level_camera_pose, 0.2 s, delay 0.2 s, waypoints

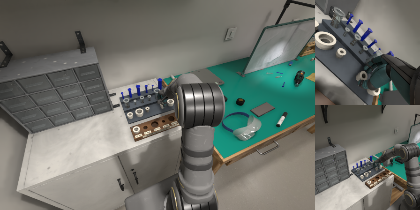R 28 570 563, 0 100 0, -40 0 92, 31, tips 13 18 105, 20 62 105, 5 61 105. Base. Head -24 46. Camera 603, 0 72 69, 100 0 0
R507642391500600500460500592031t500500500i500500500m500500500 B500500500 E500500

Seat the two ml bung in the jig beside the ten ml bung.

R507644391499600500459500591018t500505500i500493501m500493500 B501500500 E503497
